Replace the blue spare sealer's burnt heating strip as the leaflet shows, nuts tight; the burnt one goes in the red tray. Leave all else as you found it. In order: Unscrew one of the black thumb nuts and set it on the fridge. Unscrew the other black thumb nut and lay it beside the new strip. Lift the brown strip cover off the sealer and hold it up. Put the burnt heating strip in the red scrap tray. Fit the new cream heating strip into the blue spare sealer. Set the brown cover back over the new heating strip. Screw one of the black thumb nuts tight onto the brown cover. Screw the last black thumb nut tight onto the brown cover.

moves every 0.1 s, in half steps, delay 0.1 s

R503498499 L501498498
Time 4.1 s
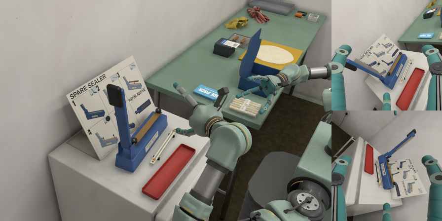C537 R599680528415518450447459574142t500418647i571541647m429541647e718658548 L528638444469527591594497533142t500582647i571459647m429459647e522674350

R503494499 L501494498
R503482499e499486502 L501482498e499486502
R502464496e499468502 L502464496e499468502
R502446496e497450501 L504446497e499450502
R502432496e498438499 L504432497e499438506
R504436497e497442501 L503436499e498440504
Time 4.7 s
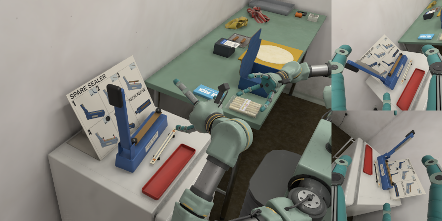C537 R599674528415518450447459574142t500418647i571541647m429541647e718652547 L528632444469527591594497533142t500582647i571459647m429459647e522667350

R503432499e497440501 L501434498e498440504
R503438499e498442504 L501438498e499442502
R501436498e496440503 L501436498e499440502
R501438498e496442503 L502438496e499442502
R502440496e496444503 L502440496e500444500
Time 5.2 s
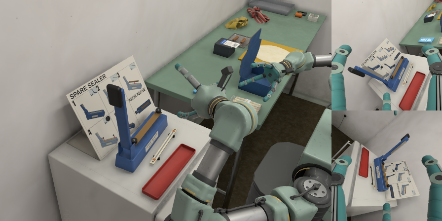C537 R599662528415518450447459574142t500418647i571541647m429541647e718640547 L528620444469527591594497533142t500582647i571459647m429459647e521655351

R504442497e499444502 L502442496e500446500
R504450497e498450504 L501450498e500450496
R503464499e497462505 L501464498e500464496
hold
hold
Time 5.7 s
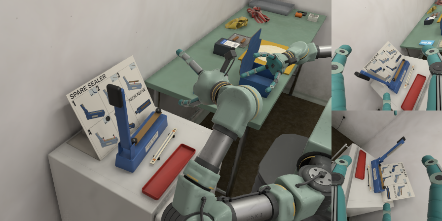C537 R599653528415518450447459574142t500418647i571541647m429541647e718631548 L528611444469527591594497533142t500582647i571459647m429459647e522647350

hold
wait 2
L504496497
R504498497502500501500
R505500496504498502500
R507504495507496504500e503516504
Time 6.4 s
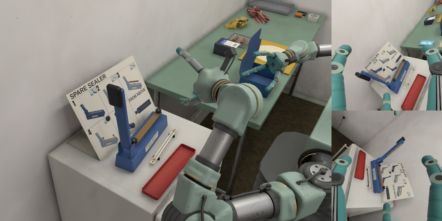C537 R599652528415518450447459574142t500418647i571541647m429541647e718631548 L528610444469527591594497533142t500582647i571459647m429459647e522646350

R509508496512494507500e504524505
R512514495516492509500e506532506
R513518493521490512500e505540507
R512524491525488512500e501548510
R510530490531486515500e498556512
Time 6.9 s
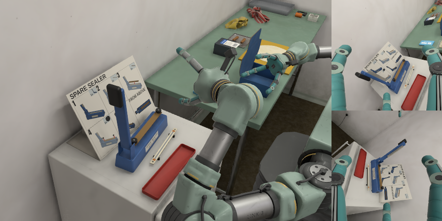C537 R600655527417519448446449567142t500418647i571541647m429541647e719637548 L528610444469527591594497533142t500582647i571459647m429459647e522646350

R506536485535482515500e493562517
R502542483540480518500e487570520
R497546480545476518500e479570522
R489550478549474518500
R482554474554472518500
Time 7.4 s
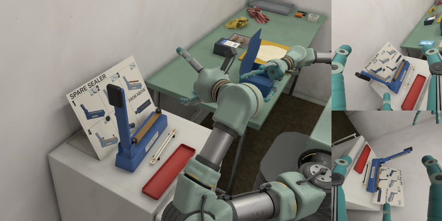C537 R601662525420523444446431548142t500418647i571541647m429541647e718646551 L528610444469527591594497533142t500582647i571459647m429459647e522646350

R475556475557472520500e448566533
R466556475562470520500e437556532 Le502500501
R461554476566468520500e428544536
R453552478572468519500e416532536
R446548482574468518500e409518537
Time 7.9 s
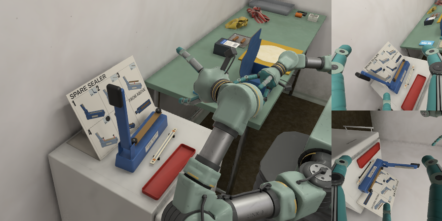C537 R595675520429537440452413503142t500418647i571541647m429541647e705659558 L528610444469527591594497533142t500582647i571459647m429459647e522647350

R441540488577468517500e401508535
R436532492579470518500e400494532
R434524500579472518500e400482527
R434516505581474519500e407468524
R435506510579476518500e412462520
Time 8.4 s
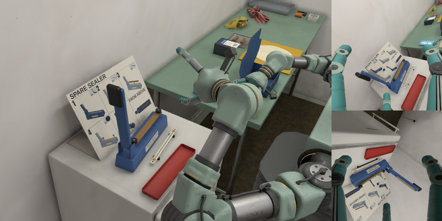C537 R584682518435556449465418455142t500418647i571541647m429541647e691660563 L527610444469527591594497533142t500582647i571459647m429459647e521646350

R437498515577478517500e415454513
R439488519573480517500e420450509
R443482521569484515500e426446505
R449476522565486515500e436446501
R456474522559488514500e448448499
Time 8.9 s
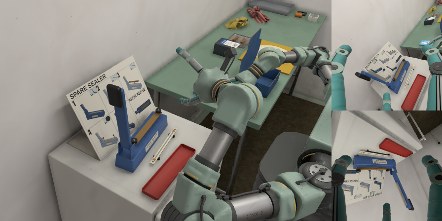C537 R571683523434570473484452414142t500418647i571541647m429541647e673649566 L527610444469527591594497533142t500582647i571459647m429459647e522646350

R463472518550490514500e455454496
R469472515542492511500e463462496
R475474512534496509500e471464495
R484480509524498506500
R492488507514498503500
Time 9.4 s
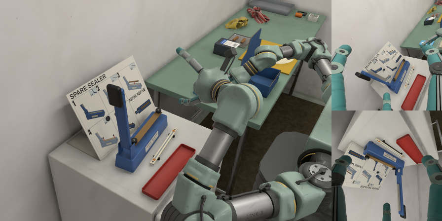C537 R564678527429570491492479402142t500418647i571541647m429541647e667641565 L527610444469527591594497533142t500582647i571459647m429459647e522646350

R496492503
hold
R503496499502500501500
hold
hold
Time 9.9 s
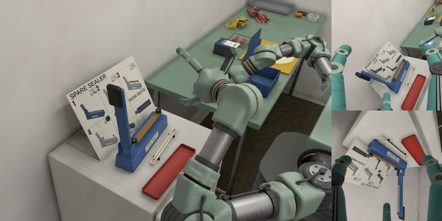C537 R562677528429570494493484402142t500418647i571541647m429541647e666640565 L527610444469527591594497533142t500582647i571459647m429459647e521646350

hold
B502500502
B510499508
R500498500 B523498518
B535497528
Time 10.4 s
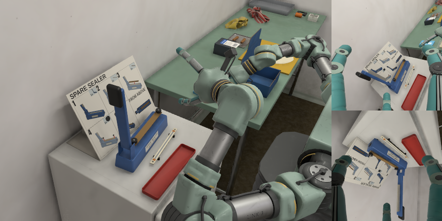C537 R560677527428570493494484401142t500418647i571541647m429541647e660640568 L527610443468526591594497534142t500582647i571459647m429459647e520647350

B543497534
B546496536
B543497534
B534497528
B522498518
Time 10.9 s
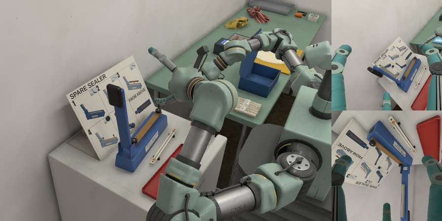C537 R532678531430570485504484401142t500418647i571541647m429541647e631640580 L507611444459527587590496544142t500582647i571459647m429459647e514647349

hold
hold
hold
hold
hold
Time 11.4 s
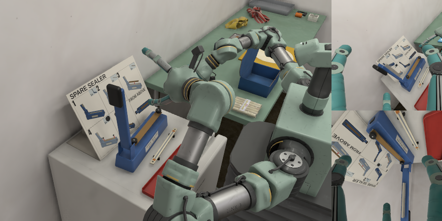C537 R527677530430570483508484402142t500418647i571541647m429541647e623640583 L506610441455526586588497547142t500582647i571459647m429459647e513646348

hold
hold
hold
hold
hold
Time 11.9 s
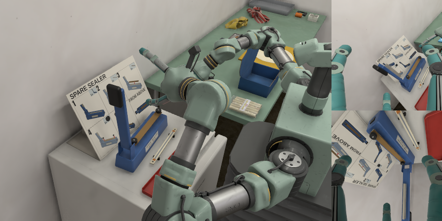C537 R526678530431570483508484402142t500418647i571541647m429541647e623640583 L504611442456527586588496547142t500582647i571459647m429459647e512646349

hold
hold
hold
R482508483497504489500t500502500i499499500m501499500
R463516468495506479500t500510500i491495500m508495500
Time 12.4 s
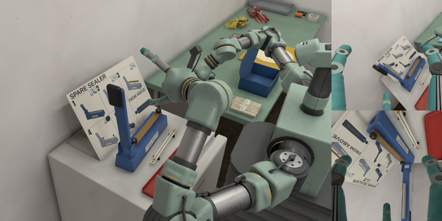C537 R526677530431570483508484402142t500418647i571541647m429541647e622640583 L504610442456527586588497547142t500582647i571459647m429459647e512646349

R445526451494510469500t500512500i490494500m510494500
R432532445492512464500t500510500i491495500m509495500
R430536441492514464500t500507499i491495499m509495499
R428536440493514462500t500506500i491495500m509495500
R430536441493514462500t500505500i491495500m509495500e375484429
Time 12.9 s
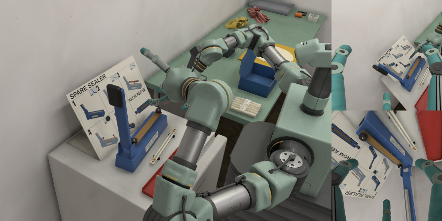C537 R515683522445582484497479402116t500433647i557533647m443533647e599637575 L504611442456527586588496547142t500582647i571459647m429459647e512646349

R430534441493514462500t500506500i490494500m510494500
R430536441495516463500t500507500i490494500m510494500
R430536441497516464500t500508500i490494500m510494500
R431538439499516465500t500508500i490494500m510494500
R433538440500516466500t500508500i490494500m510494500
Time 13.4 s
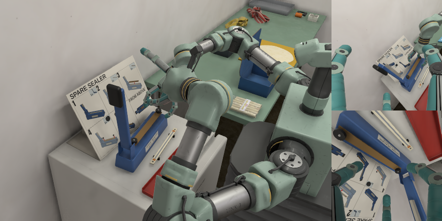C537 R501691511466593485482478404087t500443647i543524647m457524647e576635559 L504610442456527586588497547142t500582647i571459647m429459647e512646349

R433542438502518467500t500508500i489494500m511494500
R436544438505518466500t500508500i489494500m511494500
R441544438506518469500t500511500i494497500m509495500
R444542440507518470500t500512500i495497500m505497500
R452536446506516476500t500512500i497498500m503498500
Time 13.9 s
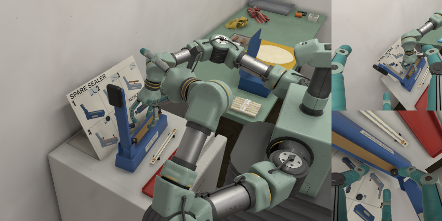C537 R488700499487599489466485407057t500457647i529517647m472516647e558638535 L504611442456527586588496547142t500582647i571459647m429459647e512646349

R462530456508512482500t500505500i498499500
R477518471506508489500t500510497i485491494m514492494
R490508485503504495500t500503500i499499500m501500500
Rt500508498i492495497m508496497
Rt500500501i506504502m494504502
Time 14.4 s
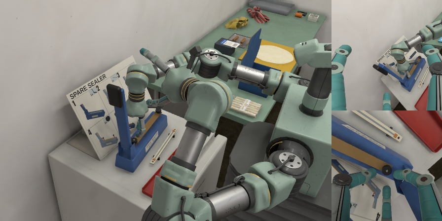C537 R482705492497600493459493409036t500470646i521512645m479512645e551641520 L504611442456527586588496547142t500582647i571459647m429459647e512646349

Rt500500501
Rm494503502
hold
hold
R506496501
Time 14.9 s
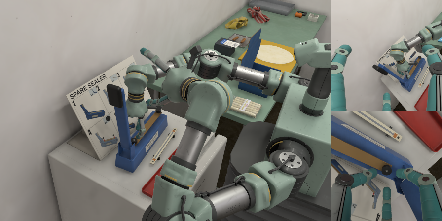C537 R482705492497600493459493409043t500470647i525515646m475515646e551641520 L504611442456527586588497547142t500582647i571459647m429459647e512646349

R510494503
R510494503
hold
hold
hold
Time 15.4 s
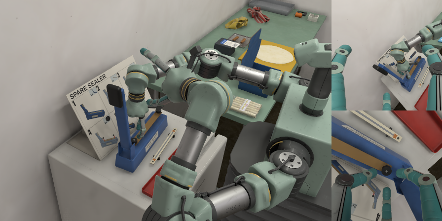C537 R482705492497600493459492409043t500470647i525515646m474515647e551641521 L504610442456527586588497547142t500582647i571459647m429459647e512646349

R503508499500516500500
R501522498499530497500
R500538496499538497500
R501546498499538497500
R501546498
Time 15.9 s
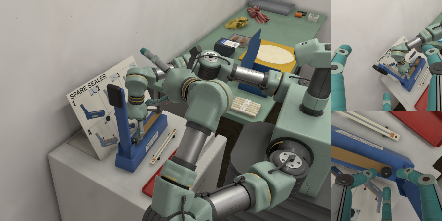C537 R482710492497600493444493417043t500470647i525515646m474515647e550644520 L504610442456527586588497547142t500582647i571459647m429459647e512646349

R503540499500516500500
R505528498
hold
R504504500
hold
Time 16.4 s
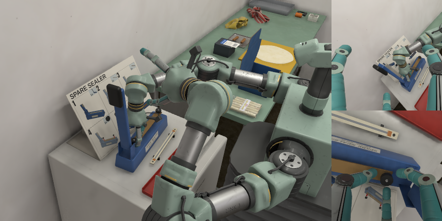C537 R482715492497600494439493421043t500470647i525515646m474515647e550648520 L504610442456527586588497547142t500582647i571459647m429459647e512646349

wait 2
Rt500504500i497498500m504498500
Rt500505500
Rt500505500i497498500m504498500
Rt500505500i497498500m504498500
Rt500505500i497498500m504498500
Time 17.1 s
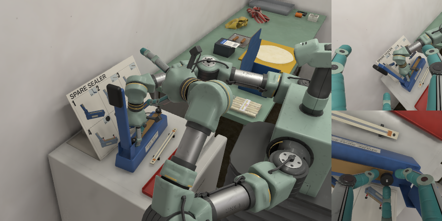C537 R482715492497600494439493421035t500475647i523513646m478513647e550648519 L504610442456527586588496547142t500582647i571459647m429459647e512646349

Rt500505500i497498500m504497500
Rt500505500i497498500m504497500
R505498503500492500500t500505500i497498500m504497500
R504498500501454503500t500500499i497498501m505498500
R504498500502410505500t500499499i496498500m500500499
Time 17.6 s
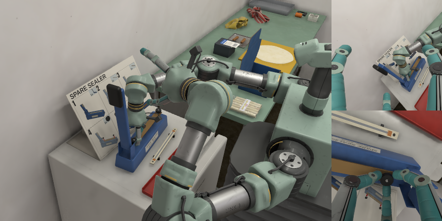C537 R482715492497600493440493420024t500481647i518511646m483510647e550648519 L504610442456527586588497547142t500582647i571459647m429459647e512646349

R504498500502374508500t500502499i499500500m503499499
R504498500503356511500t500507498i496497497m507497497
R504498500503350511500t500510497i494495496m511496496
R504498500505348512500
R504498500505346512500i493494496m511495495
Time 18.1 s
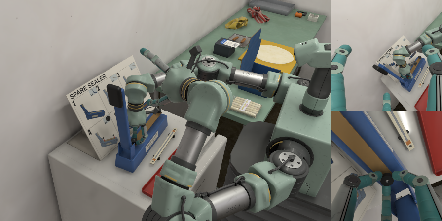C537 R482716492497600493509493401022t500482646i517510646m483509647e550647519 L504611442456527586588496547142t500582647i571459647m429459647e512646349

R505496498505346512500t500509497i492494496m512494494
R506496501503346511500t500510496i491493496m513493494
R506496501504346509500m512493494
R506498501504348509500i491494496
R506498501505348512500m512494494
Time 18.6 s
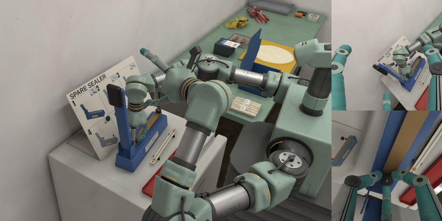C537 R482716492497600493589499455021t500482647i517509646m484509647e550646519 L504611442456527586588496547142t500582647i571459647m429459647e512646349

R506498501505348512500
R506498501503346511500
R505498503503346511500
R504498502503346511500
R504498502503346511500
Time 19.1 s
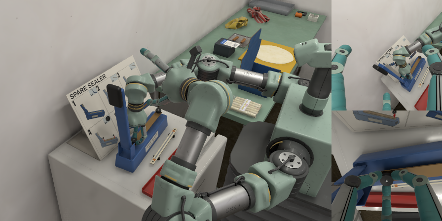C537 R482716492497600493585506552021t500481647i517509646m484509646e550646519 L504610442456527586588497547142t500582647i571459647m429459647e512646349

R504498502505354512500
R504498502504392509500
R504498502502436505500
Rt500508496i495496497m507496497
hold
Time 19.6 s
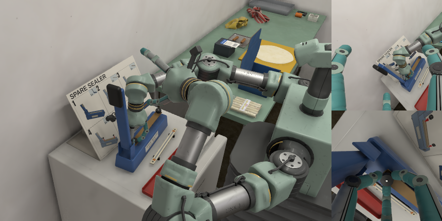C537 R482716492497600493516507599021t500481647i517509646m484509646e550645519 L504610442456527586588497547142t500582647i571459647m429459647e512646349

hold
Rt500509496i493496497m508495496
Rt500508497i494497498m506496497
R504494502496500503500t500503499i498499499m502499499
R505492503491500504500t500499500i501500500m499501500
R505488503482500508500t500498500i502501500m498501500
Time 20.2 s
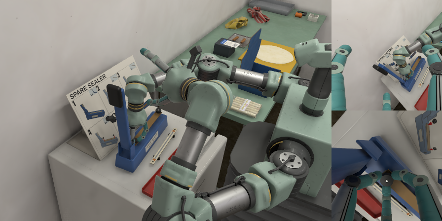C537 R482715492497600492513508599024t500480647i518510646m483509646e550645520 L504611442456527586588496547142t500582647i571459647m429459647e512646349

R505484503476506510500t500497500i503502500m498502500
R505484503476542503500t500496500i504502500m497502500
R505488503482582492500i502501500
R504492500485616482500t500497499m498501500
R504496500486632476500i500501500m498501500
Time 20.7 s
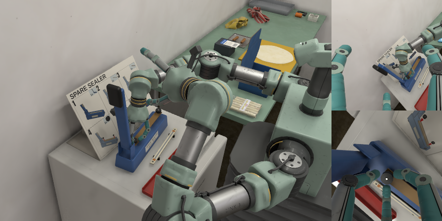C537 R482713492492598481544521588032t500475647i521511646m479512646e553646527 L504610442456527586588497547142t500582647i571459647m429459647e512646349

R503496499487636474500
R504498502488638473500i501501501
R504498502489640471500
R505498503489640471500
R504498500488640473500
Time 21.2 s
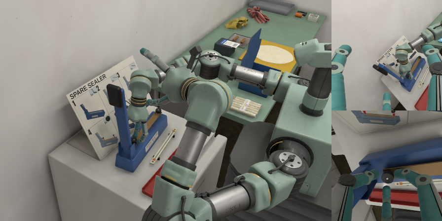C537 R482713492492598480598512516035t500474646i522513647m478512646e553646528 L504610442456527586588496547142t500582647i571459647m429459647e512646349

R504496500488640473500
R504496500488640473500
R504496500489640471500
R504498500489640471500
R504498500489640471500
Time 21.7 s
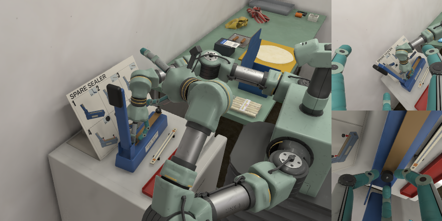C537 R482713492492598480572492431035t500474646i522513647m478512646e553647528 L504610442456527586588497547142t500582647i571459647m429459647e512646349

R504498500488640473500
R504498500488640473500
R504498500488640473500
R504498502488640473500
R504496502489640471500
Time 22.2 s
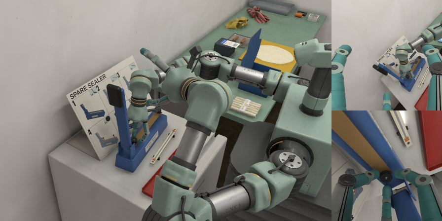C537 R482714492491598480486479403035t500474646i522513647m478512646e553647528 L504610442456527586588497547142t500582647i571459647m429459647e512646349

R504498502492634473500
R504504497508600477500
R503510495522560480500
R503508495524526486500
hold
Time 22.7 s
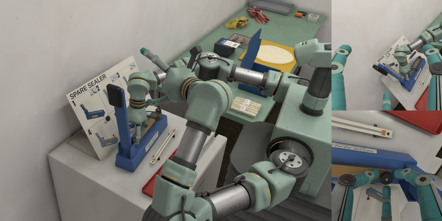C537 R482715491496599490430490430035t500474646i522513647m478512646e550646521 L504610442456527586588497547142t500582647i571459647m429459647e512646349

R504498500508502498500
hold
hold
hold
R504498500t500504500i496498500m504498500
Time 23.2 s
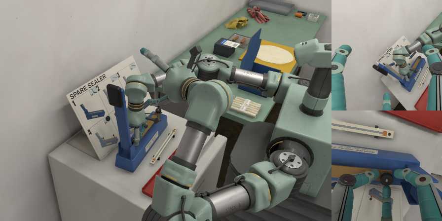C537 R482715492497600493429493430035t500474646i522512647m478512646e550646519 L504610442456527586588497547142t500582647i571459647m429459647e512646349

R504500500i495498500
Rt500504500i495498500m504498500
Rt500504500i495497500m504498500
Rt500504500i495497500m504498500
R504498502500492500500t500499500i495497500m504498500
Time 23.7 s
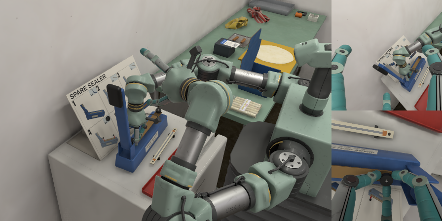C537 R482715492497600493429493430024t500480647i517510647m483510647e550646519 L504610442456527586588496547142t500582647i571459647m429459647e512646349

R504498502501458503500t500502499i496497498m504498498
R504498502503416506500t500506498i492495495m508495496
R505498503504384509500t500509496i489493493m511494494
R505498503503366511500
R505498503503360511500
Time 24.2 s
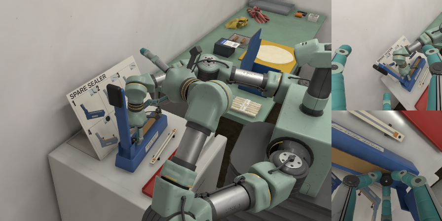C537 R482716492497600493472493404021t500481646i515509647m483509646e550646519 L504610442456527586588496547142t500582647i571459647m429459647e512646349

R504496502504358509500
R504496502504356509500
R504496502504356509500
R504496502503356511500
R504496502503356511500
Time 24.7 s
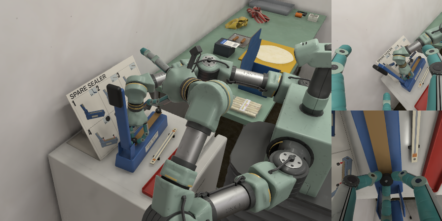C537 R482716492498600493561496421021t500481646i515510646m483509647e550646518 L504610442456527586588497547142t500582647i571459647m429459647e512646349

R504496500505358512500i491492494m512496494
R503498499505358512500
R503496499505358512500
R503496499503356511500
R504496500503356511500
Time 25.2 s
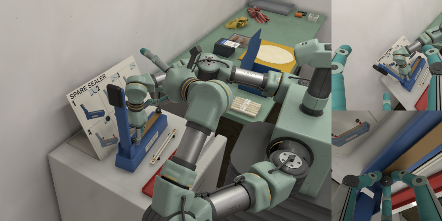C537 R482716492497600494600503503021t500481646i516509646m484509646e550645518 L504610442456527586588497547142t500582647i571459647m429459647e512646349

R504496500504356509500
R504496500503356511500
R504496500503356511500
R504496500503356511500
R504496500504364509500
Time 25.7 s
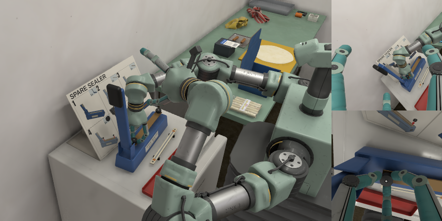C537 R482716492497600493555507583021t500480646i516509646m484509646e550645519 L504610442456527586588496547142t500582647i571459647m429459647e512646349

R503496499503400506500i490493496m510495495
R504498497503440504500
hold
hold
hold
